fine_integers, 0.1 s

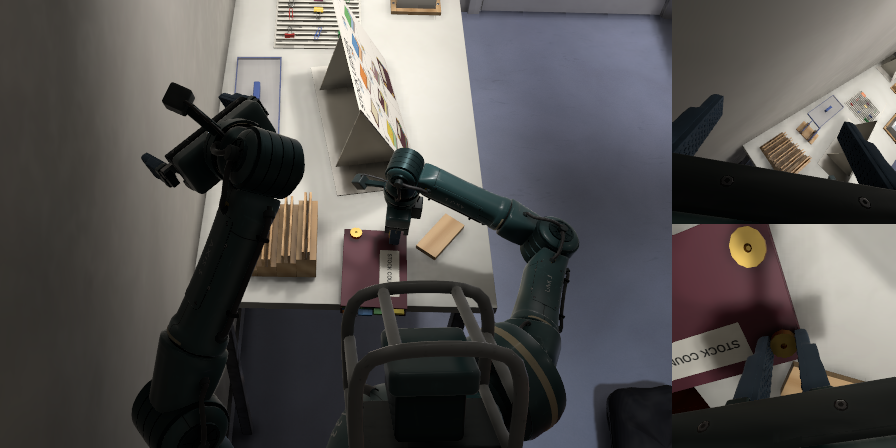R 476 -322 48, 1 0 -100, 76 -66 1, 22. L 411 91 651, 85 4 -52, 16 -97 17, 110. Base. Camera -208 305 1331, 48 -34 -81, -55 -83 1
47561,-32159,4755,28562,13029,185,2245,41085,9123,65094,26556,3417,14911,11000,0,0,0

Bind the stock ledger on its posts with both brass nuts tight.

47561,-32162,4755,27591,14994,187,3845,41095,9123,65087,26557,3414,14911,11000,-4,0,0
